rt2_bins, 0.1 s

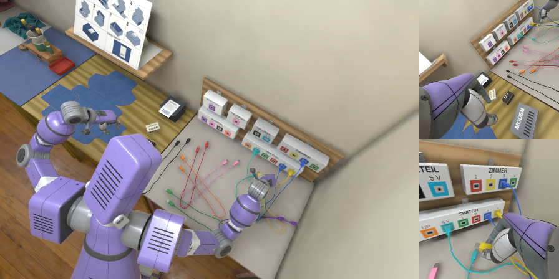R 506 -518 130, 41 26 -87, 48 -88 -3, 4, tips 16 33 125, 16 59 126, 7 45 63, -10 43 56. L 458 219 263, 0 -1 -100, -82 57 -1, 15, tips 15 -25 124, 15 -68 125, 6 -43 75, -10 -40 67. Base. Camera -33 -281 1251, 51 5 -86, 27 -96 10

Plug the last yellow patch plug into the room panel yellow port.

0 130 124 132 129 127 120 255 128 128 128 128 128 128 128 128 128 128 128 128 128 128 128 128 128 128 213 128 128 128 128 128 128 128 128 128 128 128 128 128 128 128
